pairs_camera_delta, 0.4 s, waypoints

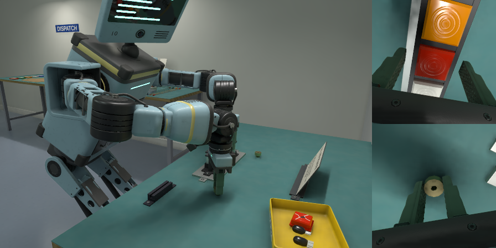R 98 195 832, -1 96 26, -11 -27 96, 25. L 136 79 1026, 0 96 28, 86 14 -49, 75. Base. Camera 442, 0 -96 -28

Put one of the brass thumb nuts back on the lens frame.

R: position x=+0 y=+0 z=+0 grip=-6 | L: position x=+2 y=-22 z=-5 rotation rx=+0.0 ry=-1.0 rz=-0.3 | base forward=+0 left=+0 turn_left=+0.0
